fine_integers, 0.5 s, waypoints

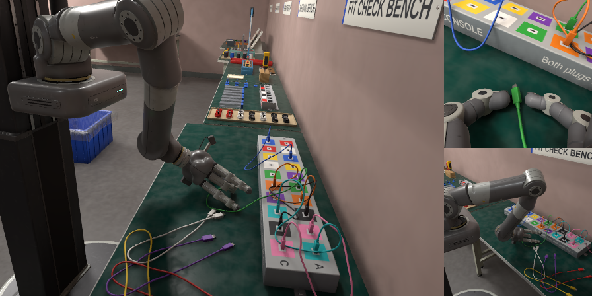R 532 102 762, 77 34 -54, 50 -85 16, 20, tips 0 -23 158, 30 124 157, 0 20 160, -30 125 157. Base. Camera 689 -799 1280, -20 90 -39, 97 24 6
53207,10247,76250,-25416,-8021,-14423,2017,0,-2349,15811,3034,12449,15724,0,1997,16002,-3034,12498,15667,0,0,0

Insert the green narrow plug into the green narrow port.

53201,10174,76027,-25474,-8100,-14435,505,0,-1640,15790,3034,12415,15746,0,1051,16004,-3034,12470,15645,-1,1,1
